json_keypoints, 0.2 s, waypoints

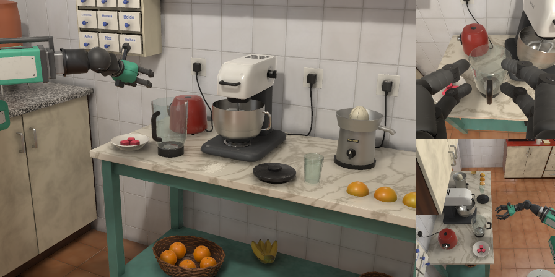R 344 607 318, -5 91 -41, 100 5 0, 40, tips 18 -28 147, 18 28 146, -18 28 146, -18 -28 146. Camera 1345 -744 658, -46 83 -31, 88 48 0
{"arm": {"points": [350.0, 497.9, 367.4, 314.5, 605.8, 318.4, 374.1, 609.0, 318.6], "thumb": [18.4, -27.8, 146.5], "index": [18.4, 27.9, 146.4], "middle": [-18.4, 27.9, 146.4], "ring": [-18.4, -27.9, 146.4]}}

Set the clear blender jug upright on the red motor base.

{"arm": {"points": [350.6, 498.0, 355.6, 314.2, 605.5, 306.2, 374.4, 609.1, 306.5], "thumb": [18.4, -28.4, 146.8], "index": [18.4, 28.4, 146.7], "middle": [-18.4, 28.4, 146.7], "ring": [-18.4, -28.4, 146.7]}}
